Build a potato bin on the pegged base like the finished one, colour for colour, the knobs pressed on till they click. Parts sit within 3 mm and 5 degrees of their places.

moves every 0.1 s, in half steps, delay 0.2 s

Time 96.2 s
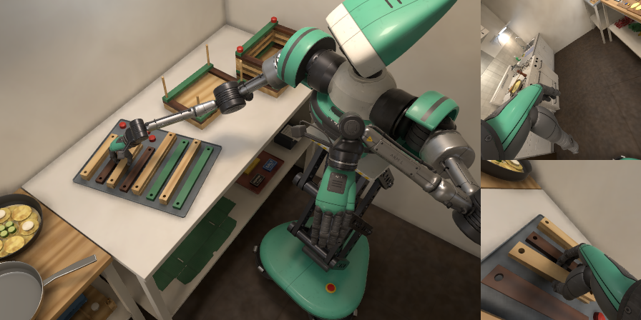C551 R381805497500600500406500535024t514527624i524566625m507567624r490540563l479539557e484744518 L540699368500600500530500595096t515512623i521394624m504394625r487393622l472396602e619684359

R501480501t503516495i499490497m500494498l500500498
R500462508500496500500t503514497i499491498m500495499r500501497l500501498
R507444534500486500500t502512497i499492498m500496499l500501498
R516434563499474499500t502511498i499493498m500497499r500501498l500501498
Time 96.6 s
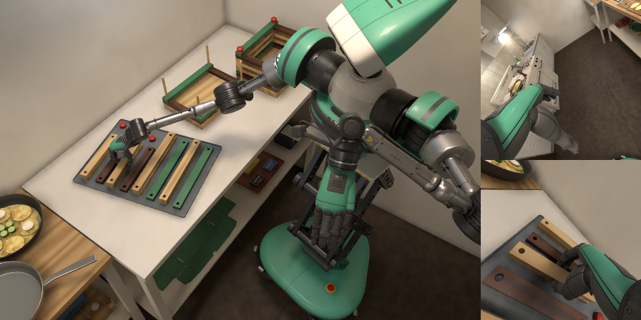C551 R381802497500600500406500534025t515526624i524566626m506567625r490540559l479540554e484744520 L540699368500600500530500595096t515512623i521394624m504394625r487393622l472396602e619684359

R524432587499462499500t501510498r500501498l500501498
R529432599499454499500t501509498i499493498r500501499e535476620
R536432600500452500500i499494498m500498499r500501499
R540432596499452501500r500502499
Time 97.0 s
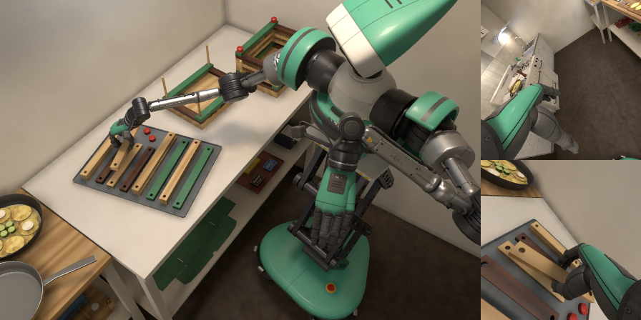C551 R385789512500600500401500513026t515525624i524566626m506567625r490541557l478541551e490743541 L540699368500600500530500595096t515512623i521394624m504394625r487393622l472396602e619684359

R549432590499450499500t502511498m499497499
R557430586499450499500t502513497i499492498m499495498
R567432582500450500500t502516496i499491498m499494498
R576438577500450500500i499490498m500494498
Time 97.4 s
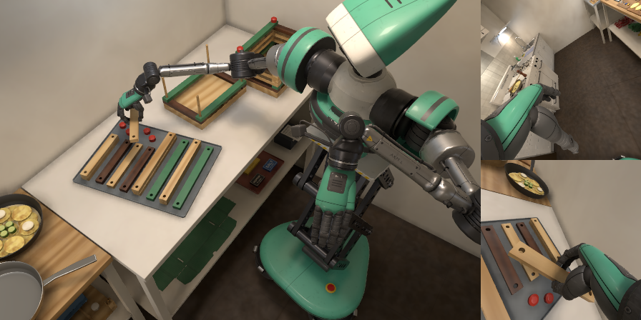C551 R394774532499600500402499478026t515526624i524566625m506567625r490543556l478542551e500737560 L540699368500600500530500595096t515512623i521394624m504394625r487393622l472396602e619684359

R586454572499450499500
R591474569500450497500
R591490560500452497500
R585496552499456499500t502513497i498492498m500496499
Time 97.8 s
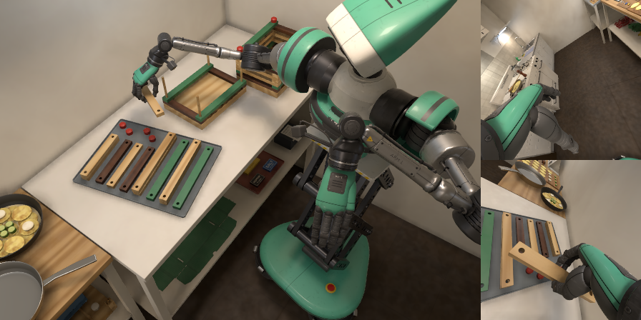C551 R411763548499600500417499445025t515526624i524566626m506567625r490543556l478542551e511739566 L540699368500600500530500595096t515512623i521394624m504394625r487393622l472396602e619684359

R567500539500468500500t502512497
R545504525501478499500t502511498
R523504513i499492498m500497499
Rt501510498
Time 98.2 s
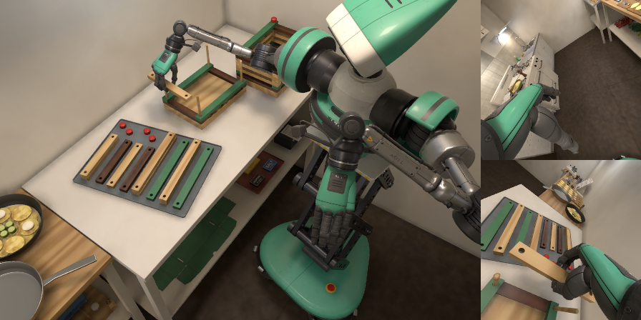C551 R427762558498600500435499424026t515526624i524566626m506567625r490543556l478542551e518742568 L540699369500600500530500595096t515512623i521394624m504394625r487393622l472396602e619684359

Rt501510498i500493498
Rt501509498i499494498m500498499
Rt501508498l502499504
hold
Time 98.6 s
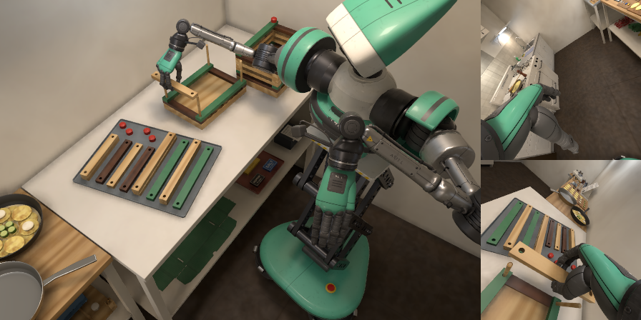C551 R429763559499600501437500422026t515525625i524566626m506567625r490543556l478542551e518742568 L540699368500600500530500595096t515512623i521394624m504394625r487393622l472396602e619684359

Rl501498504
Rl501498503
Rl501498502
Rl502498502
